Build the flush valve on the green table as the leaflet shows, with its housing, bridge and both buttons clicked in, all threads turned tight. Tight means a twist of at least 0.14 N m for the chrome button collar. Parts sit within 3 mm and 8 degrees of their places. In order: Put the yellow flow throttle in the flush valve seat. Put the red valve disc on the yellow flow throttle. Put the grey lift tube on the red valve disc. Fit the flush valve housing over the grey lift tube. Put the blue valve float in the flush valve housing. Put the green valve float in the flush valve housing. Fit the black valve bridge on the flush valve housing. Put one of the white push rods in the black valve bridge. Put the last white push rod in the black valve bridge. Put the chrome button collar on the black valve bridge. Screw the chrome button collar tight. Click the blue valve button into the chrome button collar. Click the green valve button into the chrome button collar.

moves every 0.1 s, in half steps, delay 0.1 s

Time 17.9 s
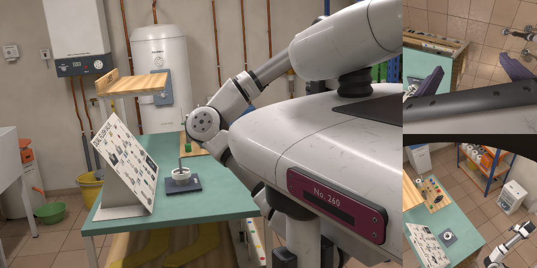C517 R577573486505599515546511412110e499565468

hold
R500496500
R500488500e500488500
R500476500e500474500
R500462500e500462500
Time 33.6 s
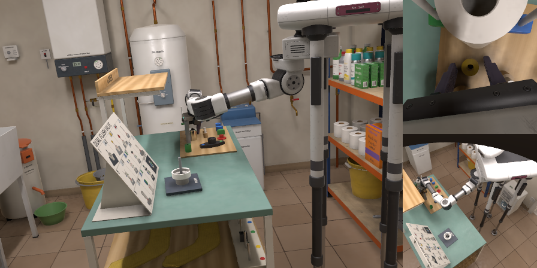C517 R473644733484594530589501545052e495587625

hold
hold
hold
R500496500
R500490500
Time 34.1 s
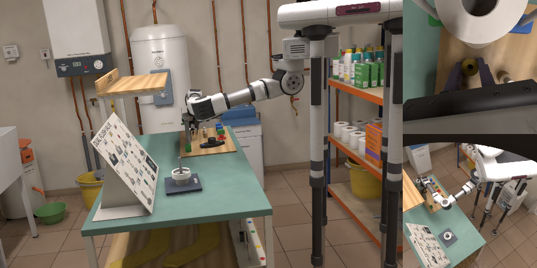C517 R473644733484594530589501545030e495587625

R500480500
R501470498
R499468497
R498474499
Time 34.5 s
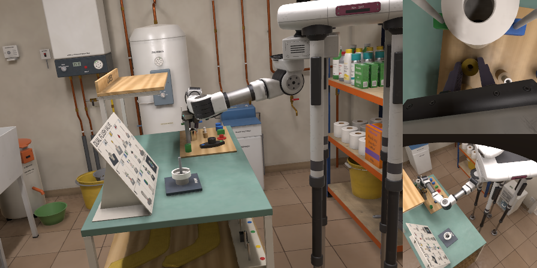C517 R473640733484594531589500545030e495585625

R499484502
hold
hold
hold
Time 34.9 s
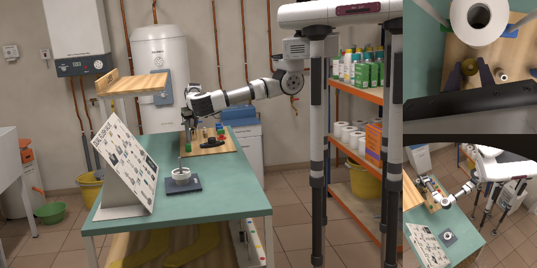C517 R473636733484594531589500545030e494583625

R498492495
R498478490
R501456480500498500500
R507438472500494500500
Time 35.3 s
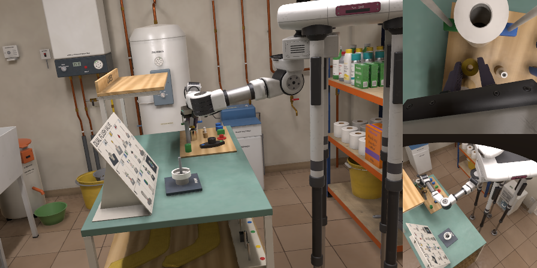C517 R473634732484594531589500545030e494582624

R514422458500486500500
R520416441501480498500
R522424419501474498500
R522438406498470499500
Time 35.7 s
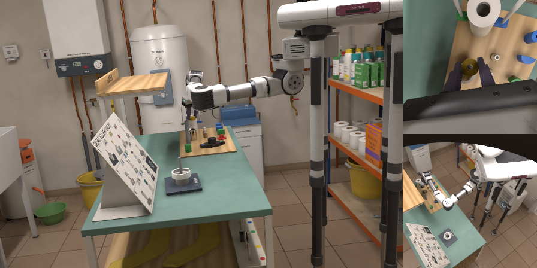C517 R476618722481594529584500554030e495575616

R520452396498468499500e529482418
R520460392499466497500
R518470386501466498500
R514474385500466500500
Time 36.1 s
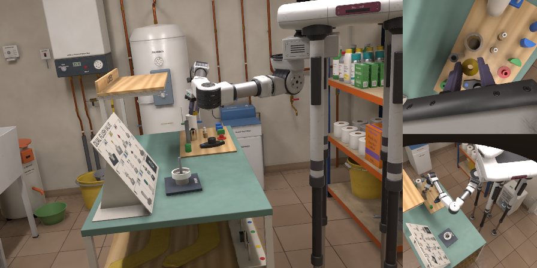C517 R480608700475594524569500572030e501570599

R511480383498466499500
R509482382498466499500
R506486380500466500500
R503488381500466500500
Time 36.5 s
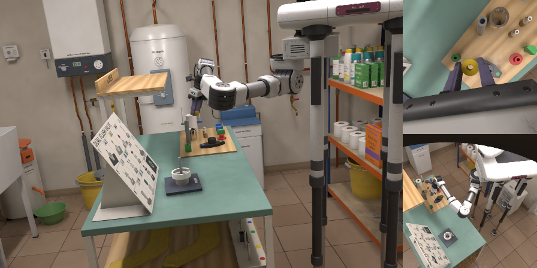C517 R482603676470594517550500587030e512568580

R498492381498466499500
R497492380498468499500
R494494381500468500500
R492494380500470500500e586518448
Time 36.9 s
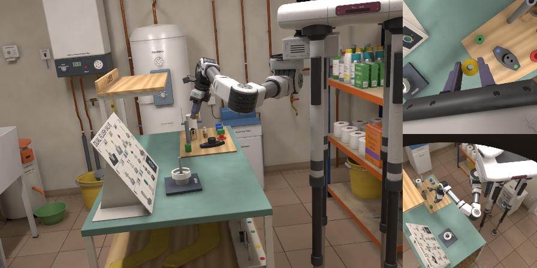C517 R482602651467594510528500596030e529569564

R489496381500470500500e584516457
R487496382500472500500e584512461
R484494383498474499500e576506468
R481494384498476499500e568508475
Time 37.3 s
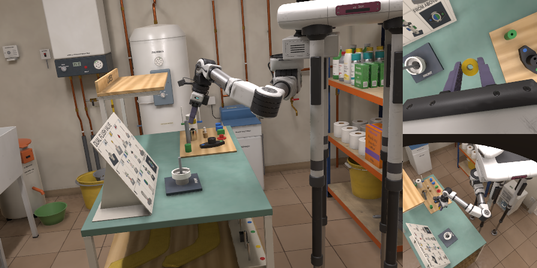C517 R479601626465594503508500600030e547572554

R480494383500476500500e560510483
R478496382500476500500e554508486
R475500383500476500500
R474504385497476501500
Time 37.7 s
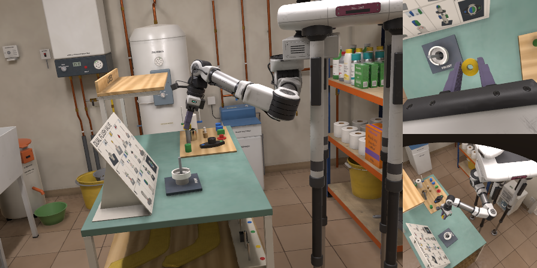C517 R475599602466594498491499600030e560574550

R475516387497476501500
R474524394499478502500
R478538413500480500500
R484546437500484500500
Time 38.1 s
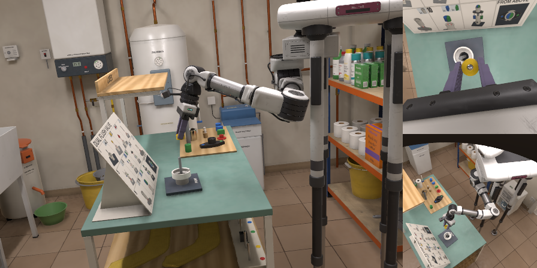C517 R470603579467594492475499597030e567575548

R490540466
R495528487
R498516499
R500506500500498500500
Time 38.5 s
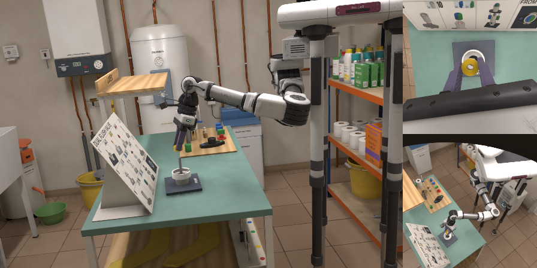C517 R468611573467594490470500595030e569579548

hold
hold
hold
R499502502
R499506502
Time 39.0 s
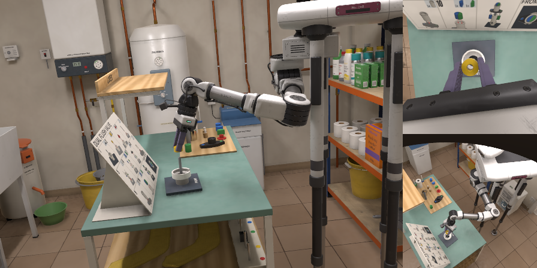C517 R468611573467594490469500595030e569579548

R499510502
R502510501
R502510501
R501510503
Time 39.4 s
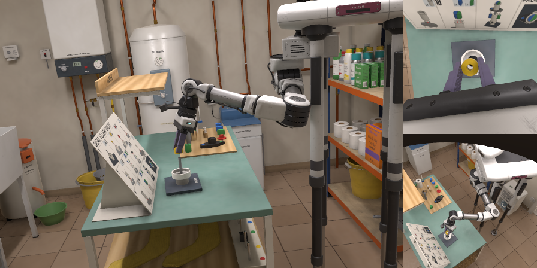C517 R468613573467594489469500595030e569580548

R499510502
R499510502
R500510500
R500510500
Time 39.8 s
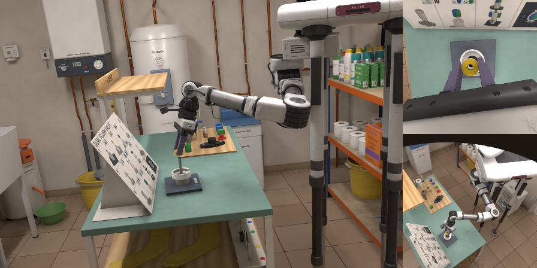C517 R468615573467594490469500595030e569581548

R500510500
R500510500
R500510500498500499500
R502510501
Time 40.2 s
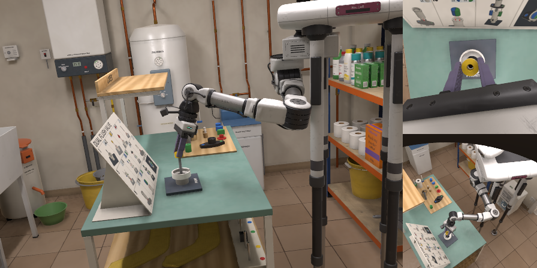C517 R468617573467594489469500595030e570582549

R501510503
R500508500
hold
hold
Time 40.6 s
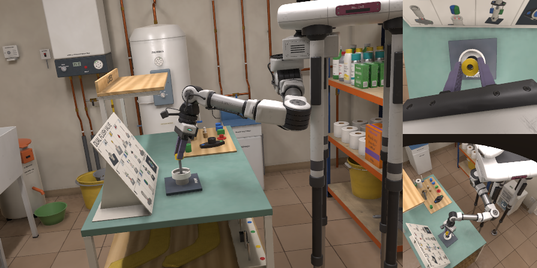C517 R468619574468594489469501595030e570583549

R500500500
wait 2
R500506500
R500514500
R500526500
R500536500
